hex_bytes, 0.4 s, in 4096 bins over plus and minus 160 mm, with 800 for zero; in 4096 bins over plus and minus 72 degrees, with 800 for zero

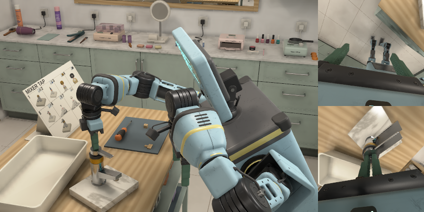R -246 762 1212, 0 100 0, 40 0 -92, 8. L 53 643 893, 0 100 0, -16 0 99, 110. Base. Camera 1825, -1 45 90, 100 1 0

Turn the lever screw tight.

8008008007FC7FED3CFFF800800800800800800000800800800
